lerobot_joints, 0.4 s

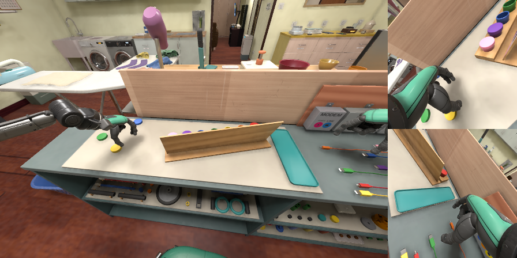R joints 89 80 -76 85 113 -65 -45, 531 -423 139, 0 1 -100, 72 70 1, 52, tips 15 1 124, 15 93 126, 6 44 74, -10 40 66, -22 40 59. L joints 85 96 -85 120 74 -46 21, 464 376 79, 0 0 -100, -99 17 0, 54, tips 15 -12 124, 24 -82 126, 6 -82 125, -10 -40 66, -22 -39 60. Torso joints 210. Base. Head 12 34. Camera 159 18 464, 71 17 -68, 20 -98 -3
{"right_j1.pos": 88.7, "right_j2.pos": 80.0, "right_j3.pos": -76.1, "right_j4.pos": 84.7, "right_j5.pos": 113.3, "right_j6.pos": -65.0, "right_j7.pos": -44.9, "right_grip.pos": 54, "right_thumb_x.pos": 14.8, "right_thumb_y.pos": 1.1, "right_thumb_z.pos": 124.4, "right_index_x.pos": 15.1, "right_index_y.pos": 92.6, "right_index_z.pos": 125.6, "right_middle_x.pos": 6.5, "right_middle_y.pos": 43.5, "right_middle_z.pos": 73.9, "right_ring_x.pos": -9.6, "right_ring_y.pos": 40.4, "right_ring_z.pos": 65.7, "right_little_x.pos": -21.5, "right_little_y.pos": 39.5, "right_little_z.pos": 59.3, "left_j1.pos": 85.1, "left_j2.pos": 96.0, "left_j3.pos": -85.3, "left_j4.pos": 120.2, "left_j5.pos": 73.8, "left_j6.pos": -45.5, "left_j7.pos": 20.6, "left_grip.pos": 57, "left_thumb_x.pos": 15.0, "left_thumb_y.pos": -12.3, "left_thumb_z.pos": 124.2, "left_index_x.pos": 23.5, "left_index_y.pos": -81.7, "left_index_z.pos": 125.6, "left_middle_x.pos": 6.5, "left_middle_y.pos": -81.6, "left_middle_z.pos": 125.2, "left_ring_x.pos": -9.8, "left_ring_y.pos": -40.2, "left_ring_z.pos": 66.2, "left_little_x.pos": -21.5, "left_little_y.pos": -38.7, "left_little_z.pos": 59.5, "t1.pos": 209.9, "forward.pos": 0.0, "left.pos": 0.0, "turn_left.pos": 0.0, "pan.pos": 11.6, "tilt.pos": 33.6}

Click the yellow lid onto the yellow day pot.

{"right_j1.pos": 88.6, "right_j2.pos": 79.8, "right_j3.pos": -76.2, "right_j4.pos": 84.5, "right_j5.pos": 113.3, "right_j6.pos": -64.9, "right_j7.pos": -45.0, "right_grip.pos": 54, "right_thumb_x.pos": 14.8, "right_thumb_y.pos": 1.4, "right_thumb_z.pos": 124.4, "right_index_x.pos": 15.1, "right_index_y.pos": 92.6, "right_index_z.pos": 125.7, "right_middle_x.pos": 6.5, "right_middle_y.pos": 43.5, "right_middle_z.pos": 74.0, "right_ring_x.pos": -9.6, "right_ring_y.pos": 40.5, "right_ring_z.pos": 65.6, "right_little_x.pos": -21.4, "right_little_y.pos": 39.6, "right_little_z.pos": 59.2, "left_j1.pos": 88.4, "left_j2.pos": 102.2, "left_j3.pos": -90.4, "left_j4.pos": 116.8, "left_j5.pos": 73.9, "left_j6.pos": -43.5, "left_j7.pos": 20.4, "left_grip.pos": 57, "left_thumb_x.pos": 15.0, "left_thumb_y.pos": -12.2, "left_thumb_z.pos": 124.2, "left_index_x.pos": 23.6, "left_index_y.pos": -81.5, "left_index_z.pos": 125.6, "left_middle_x.pos": 6.5, "left_middle_y.pos": -81.5, "left_middle_z.pos": 125.1, "left_ring_x.pos": -9.8, "left_ring_y.pos": -40.2, "left_ring_z.pos": 65.6, "left_little_x.pos": -21.3, "left_little_y.pos": -38.7, "left_little_z.pos": 59.5, "t1.pos": 210.6, "forward.pos": 0.0, "left.pos": 0.0, "turn_left.pos": 0.0, "pan.pos": 11.5, "tilt.pos": 33.5}
